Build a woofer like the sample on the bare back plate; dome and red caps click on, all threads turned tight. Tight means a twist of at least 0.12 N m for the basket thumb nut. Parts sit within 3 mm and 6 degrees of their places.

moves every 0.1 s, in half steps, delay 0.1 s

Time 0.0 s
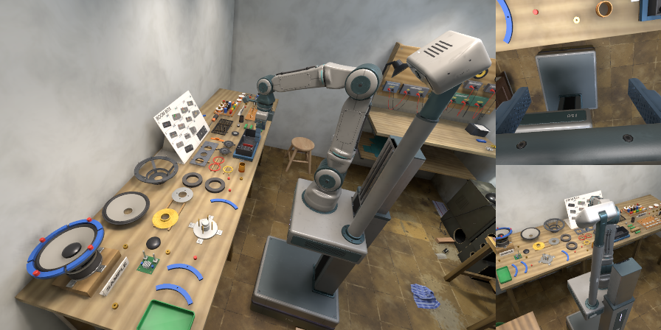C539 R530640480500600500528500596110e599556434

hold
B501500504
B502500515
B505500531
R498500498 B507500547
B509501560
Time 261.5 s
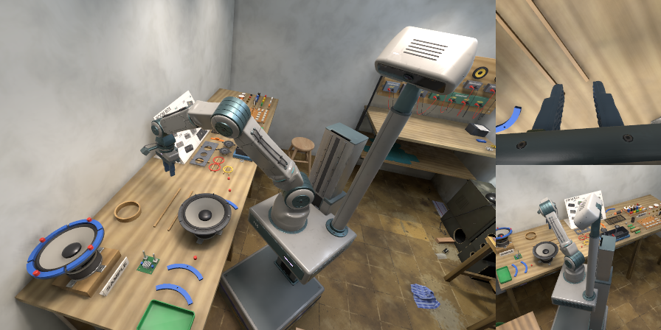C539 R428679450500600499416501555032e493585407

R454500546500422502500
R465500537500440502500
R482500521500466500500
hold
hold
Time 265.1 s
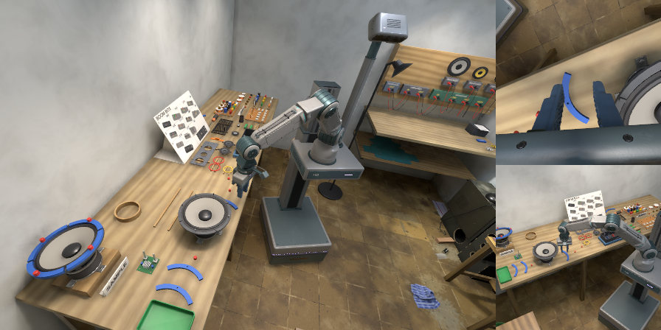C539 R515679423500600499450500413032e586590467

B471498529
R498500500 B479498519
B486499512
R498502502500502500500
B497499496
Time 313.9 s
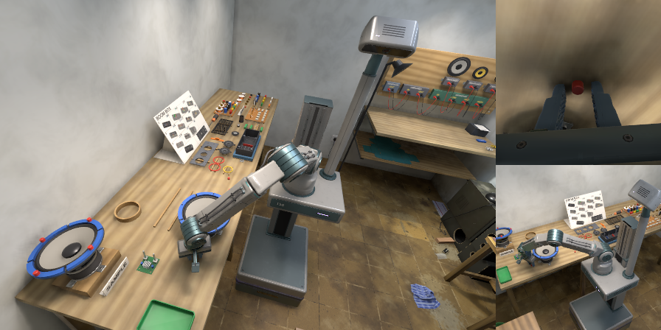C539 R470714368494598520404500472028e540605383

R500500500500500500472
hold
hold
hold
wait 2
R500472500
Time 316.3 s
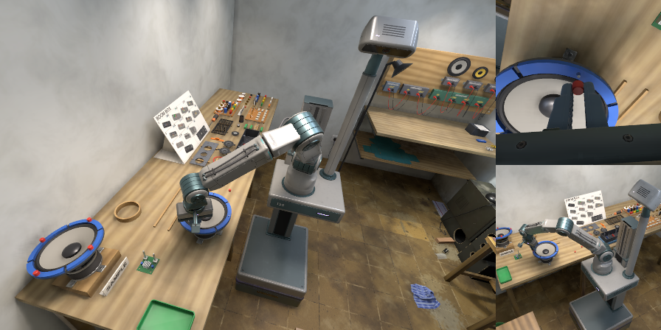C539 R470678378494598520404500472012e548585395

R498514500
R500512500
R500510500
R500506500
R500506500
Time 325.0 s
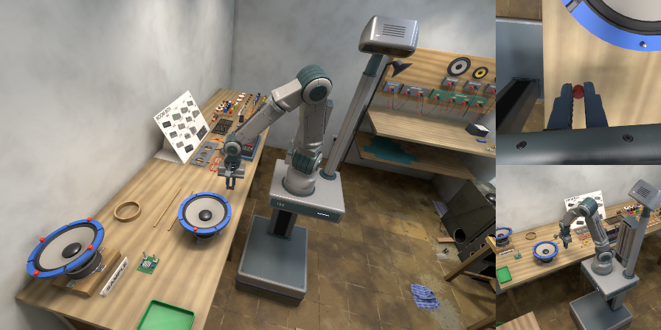C539 R499682429500600500400500507012e562561430

R501480386
R503488388
R503494392
R503496410
R502498432
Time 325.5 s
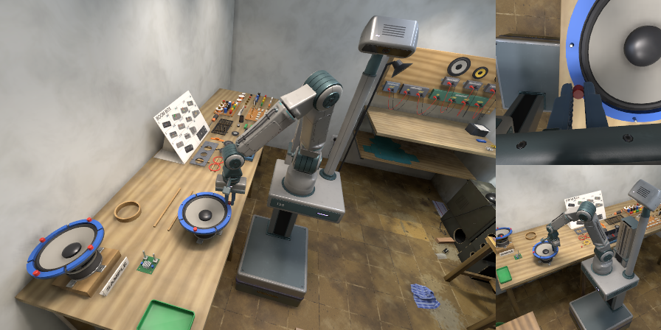C539 R500678401500600500400500507012e564564420

R501498464
R499500486
hold
hold
hold
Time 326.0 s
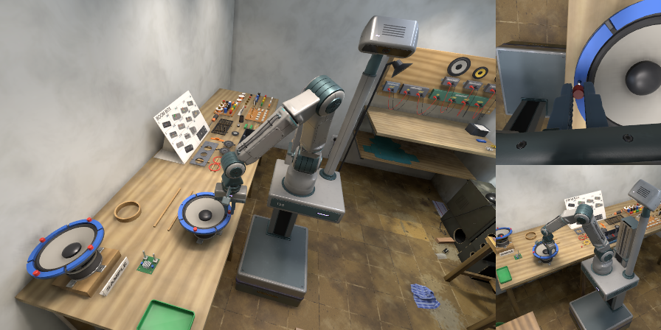C539 R500678395500600500400500507012e564565418

R500502502
R500506502
R500510500
R498512500
R498514500
R500512500500500502500
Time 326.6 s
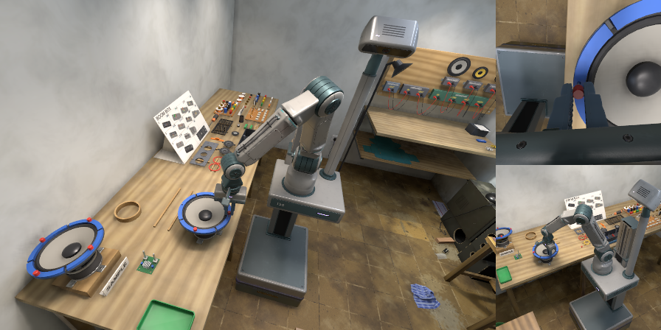C539 R500680395500600500400500507012e563566417

R500512500
R500512500
R500512500
R500510500
hold
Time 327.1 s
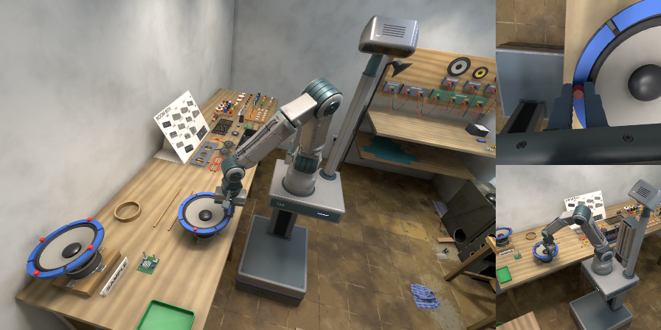C539 R500683395499600500400499507012e562566415

hold
R500506500
R500508500
R500512500
R500516500
R500518500
R500522500
hold
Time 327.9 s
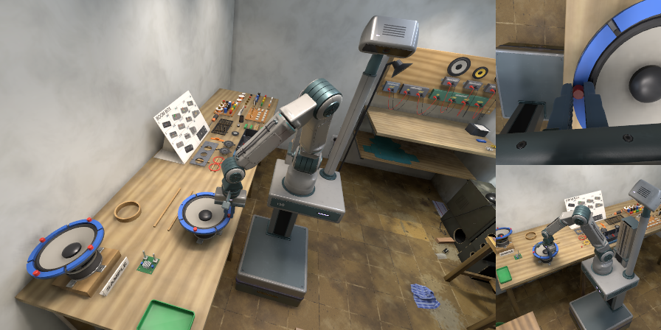C539 R500684395499600499400499507012e562566415

hold
R500512500
R500504500
R500500500e505502492
R500498500e504500494
hold
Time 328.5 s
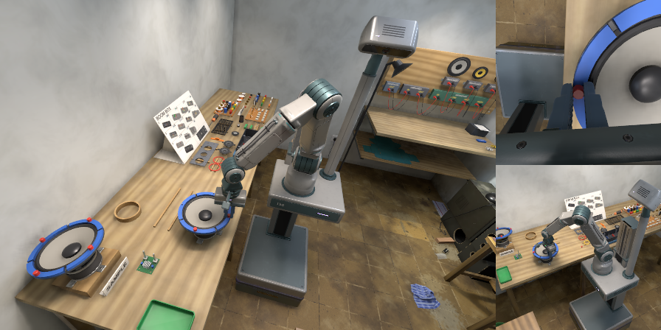C539 R500684395500600500400500507012e563567414

hold
R500496500500500500510
hold
R500498500
R500498500
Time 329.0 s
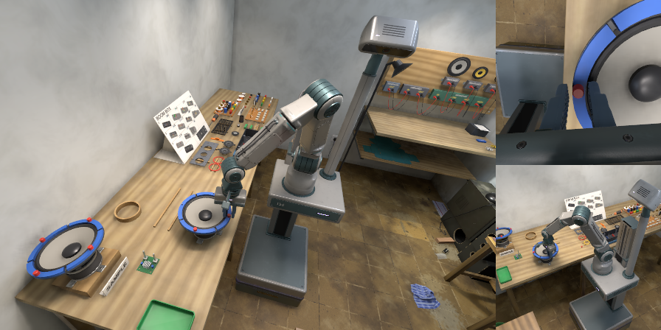C539 R500683395499600500400499507022e563566415

R500494504
R498480520
R498470544500504500500
R496476578500508500500
R496492604500512500506
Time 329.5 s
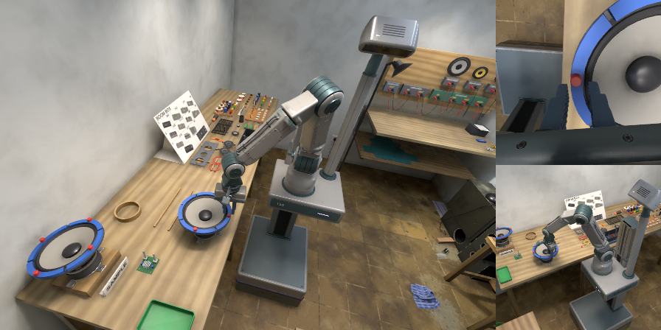C539 R499679400499600500400499509022e564563421

R494504618500514500500
R494510620500514500500
R494516618502514500500
R492522618502514498500
R491530616502514500500e463508507
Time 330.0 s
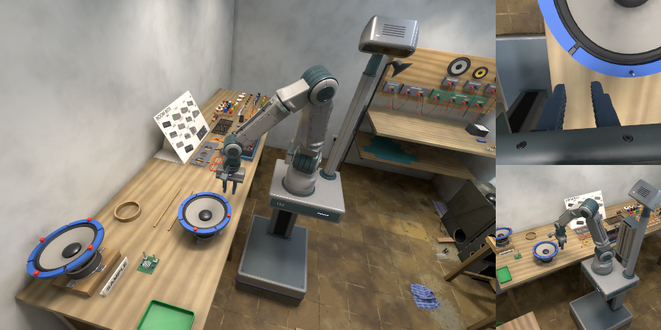C539 R498681430499600500402499521028e560561432

R491536614500512500500e452512504
R493540612500512500500
R495540614500512500500
R495540614502514500500
R497540612502514500500
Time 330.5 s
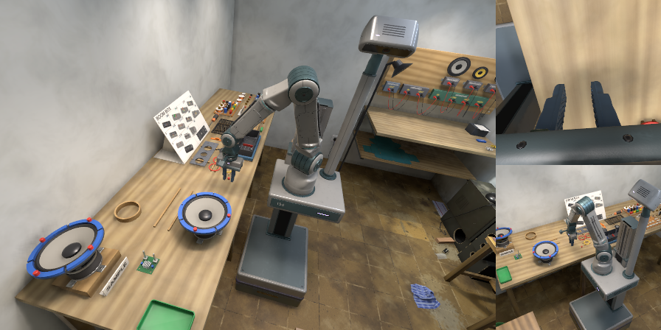C539 R496690458500600499405500531028e546565435

R499542606500514500500
R500544600500512500500
R500546578500508500500e439530535
R500544550502504500500e450528526
R500528524e471516514
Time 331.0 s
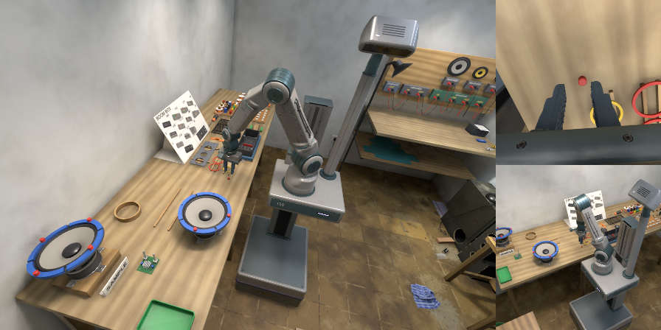C539 R496701482500600499408500540028e530572445

hold
hold
hold
hold
R500524498
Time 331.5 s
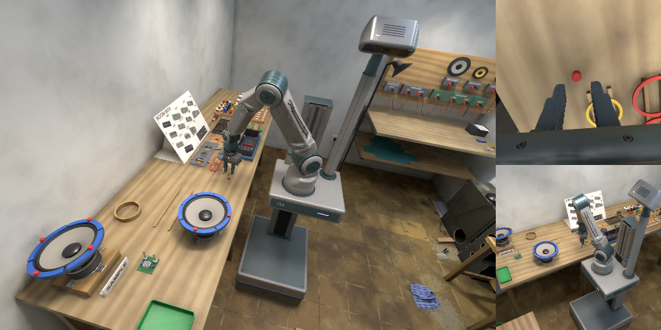C539 R496704484500600500409500541028e528573445

R502548496
R502556496
R500544498
R500524498
R500508500
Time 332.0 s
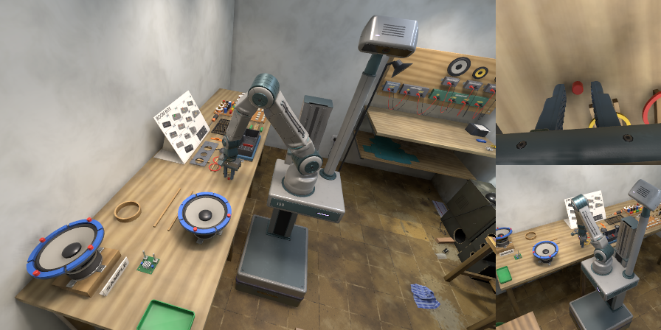C539 R496714483500600500409500541028e521578450

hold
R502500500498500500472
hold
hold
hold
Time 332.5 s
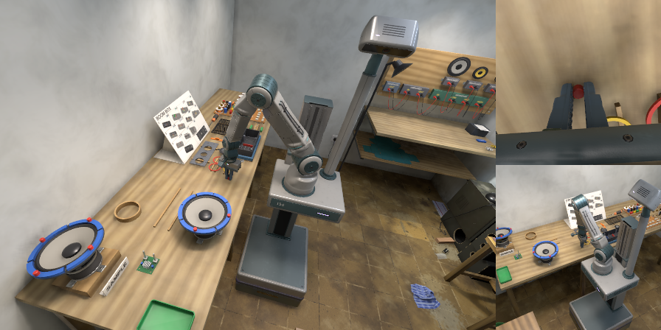C539 R496714483500600500409500541012e521578450

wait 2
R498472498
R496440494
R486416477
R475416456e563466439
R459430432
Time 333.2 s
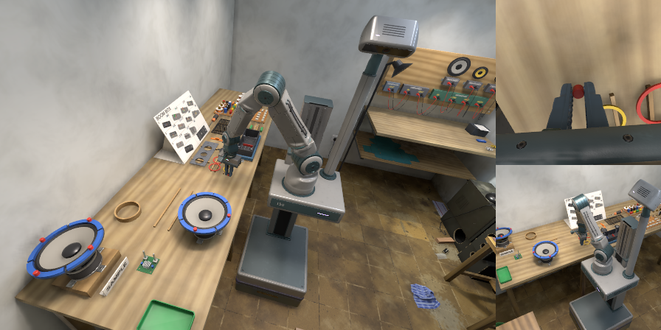C539 R495702480500600499409500541013e532571442

R452448418
R447458409
R445462407
R445464405
R447466407
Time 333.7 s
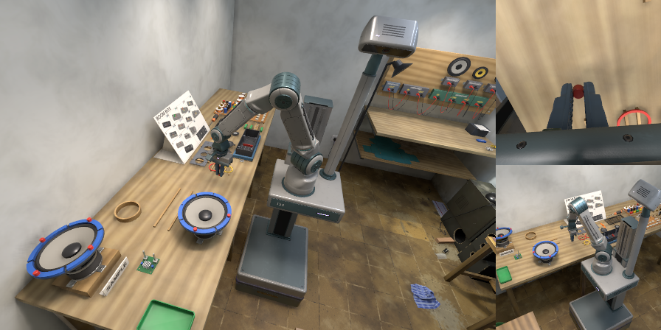C539 R482689459500600500409500541012e539570429

R447466407e508512452
R445466407
R446470403
R445474405
R446482403
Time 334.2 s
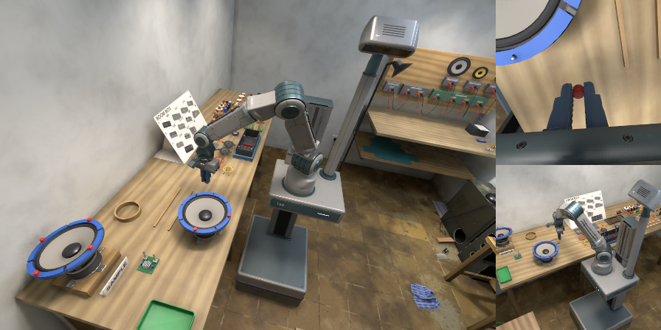C539 R469681436500600500409500541012e539574418

R444488403
R443492407e478540454
R449494412
R458496426
R468498443
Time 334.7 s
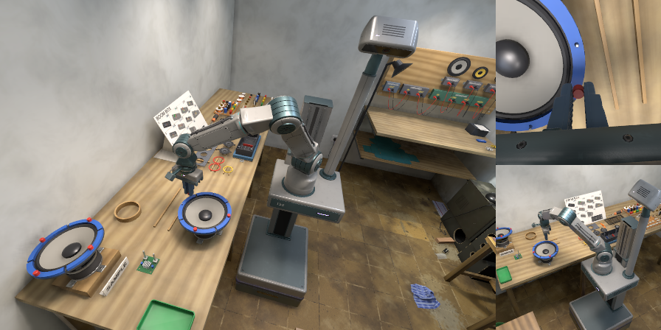C539 R455678412500600500409500541012e534583408

R480498470
hold
R500500500
hold
hold
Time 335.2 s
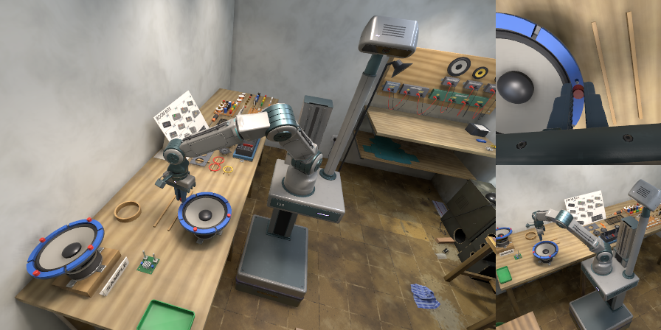C539 R452678407500600500409500541012e533585407

R500502500
R500506500
R500512498
R500512498
R500512498
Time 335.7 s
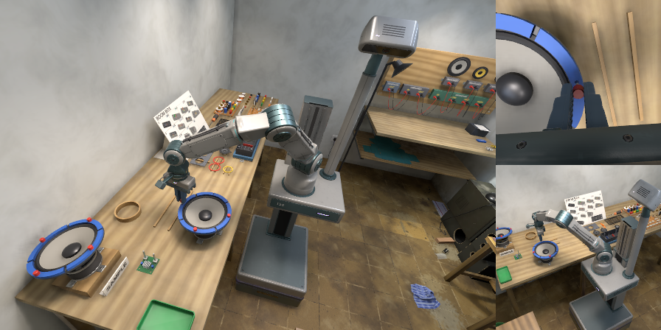C539 R452680407500600500409500541012e532585406

R500512498
R500512498
R500512500
R500512500
R500512500
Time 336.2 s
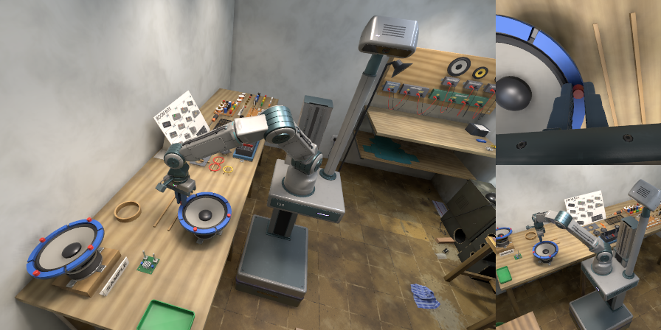C539 R452683406500600500409500541012e531587406

R500506500
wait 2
R500506500
R500510500
R500512500
R500516500
R500520500
R500522500
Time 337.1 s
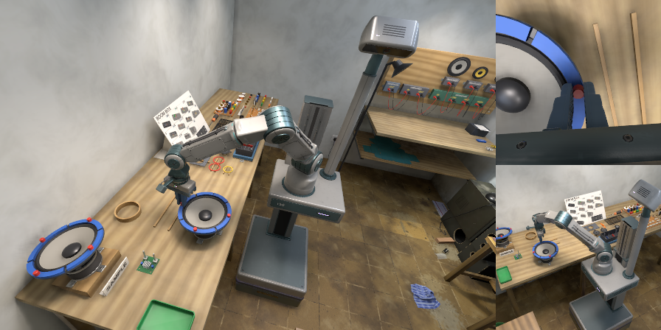C539 R452683406500600500409500541012e531587406

hold
hold
R500514500
R500504500
R500500500
R500498500
